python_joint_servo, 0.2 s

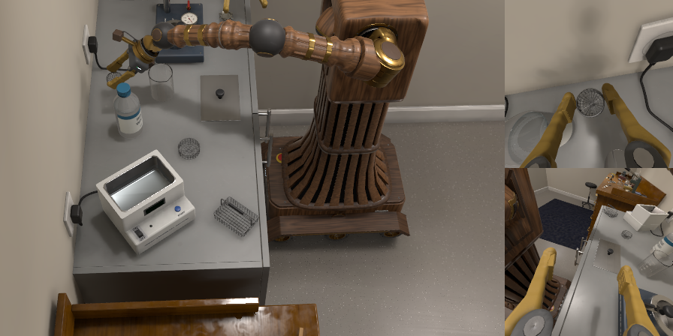R joints 148 19 11 119 54 -56 43, 379 -65 174, -13 89 -44, 99 13 -3, 100. L joints 115 4 32 55 102 32 61, 759 151 122, 73 6 -68, 8 -100 0, 44. Torso joints 335. Camera 495 1455 1615, -6 -55 -83, -100 6 4
right.servo_j([2.576, 0.330, 0.188, 2.072, 0.934, -0.971, 0.745])
right.gripper.move(0.100)
left.servo_j([2.005, 0.069, 0.556, 0.968, 1.785, 0.553, 1.066])
left.gripper.move(0.044)
torso.move(0.335)

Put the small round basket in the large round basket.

right.servo_j([2.576, 0.330, 0.188, 2.073, 0.934, -0.969, 0.744])
left.servo_j([2.217, 0.070, 0.483, 1.256, 1.731, 0.548, 1.285])
left.gripper.move(0.041)
